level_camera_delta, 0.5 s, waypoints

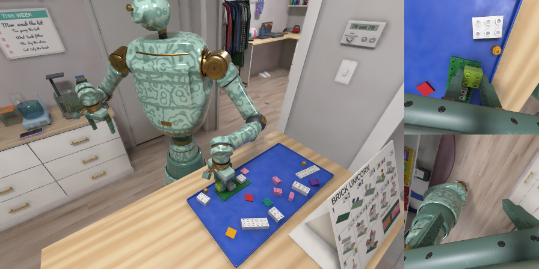R -538 538 795, 1 100 3, -95 0 32, 110. L 57 636 496, 1 100 0, -57 1 82, 30. Base. Camera 686, -2 60 80, 100 3 0

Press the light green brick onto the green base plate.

R500500500 L498511499499500500470 B500500500
